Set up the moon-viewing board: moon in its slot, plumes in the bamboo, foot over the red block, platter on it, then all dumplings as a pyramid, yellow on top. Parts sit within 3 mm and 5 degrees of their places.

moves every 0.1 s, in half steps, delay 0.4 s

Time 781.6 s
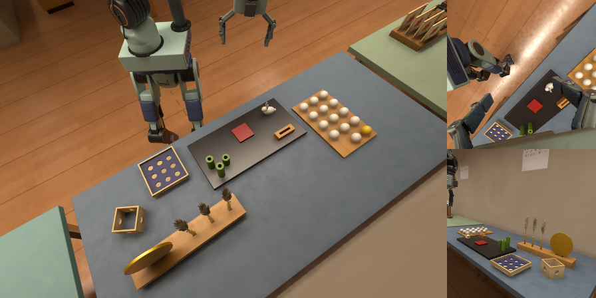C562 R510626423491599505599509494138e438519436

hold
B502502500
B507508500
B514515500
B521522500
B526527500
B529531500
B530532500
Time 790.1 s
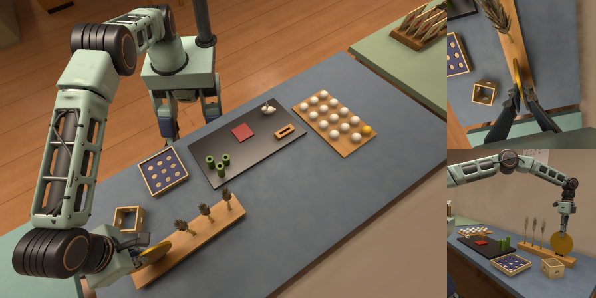C562 R434649255501600499555498417007e438565342

R528454584
R542470592
R556486592
R569500586
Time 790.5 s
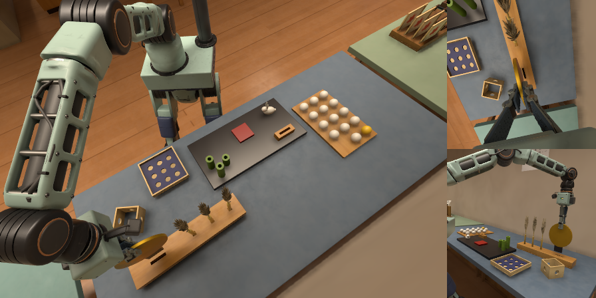C562 R434637260501600498555498417007e439556347

R577508579504502500500
R582514573
R583516568
R587518566
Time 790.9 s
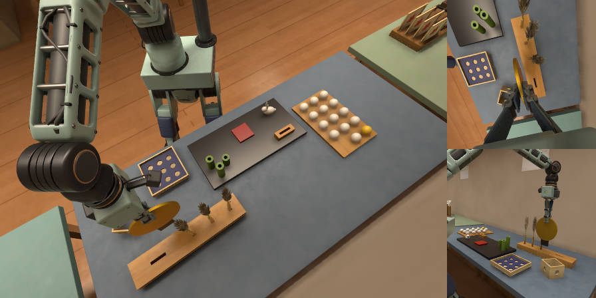C562 R445631280501600497555497417007e444536364

R589518565
R589516565501500502500
R589512565
R589508565502502499500
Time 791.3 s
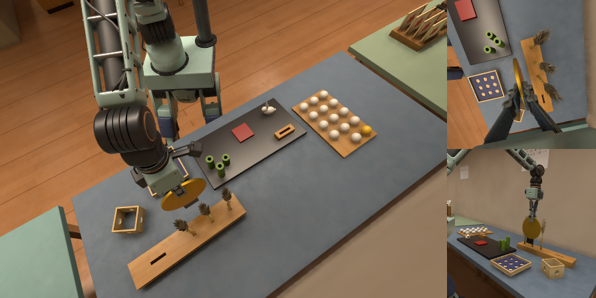C562 R463634296501600499554498416007e450529375

R587504566502502499500
R585498567
R585488569
R582482573
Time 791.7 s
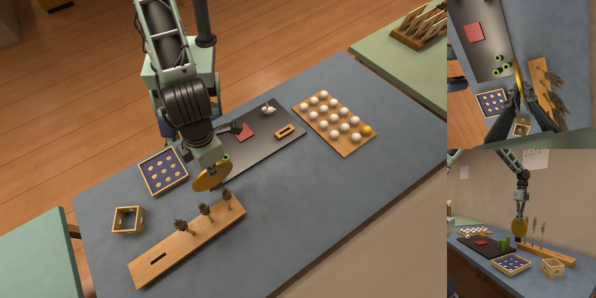C562 R483638310500600499554499416007e456525383

R579478573
R577478572
R579480575501502502500
R579486575
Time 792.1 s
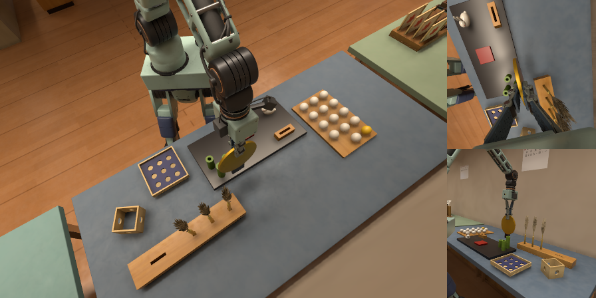C562 R501637326500600499553499415007e461523390

R579492573
R579500573
R581506572
R574512564
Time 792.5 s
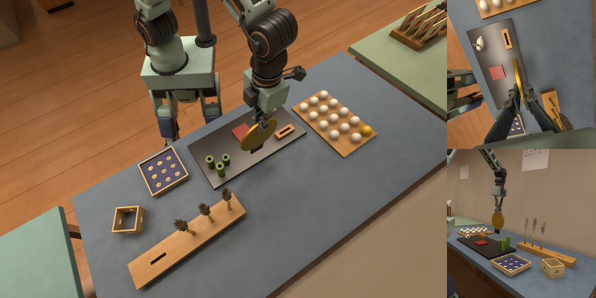C562 R519632342500600499553500415007e464521397

R564518556
R547522541
R531524526
R517522515
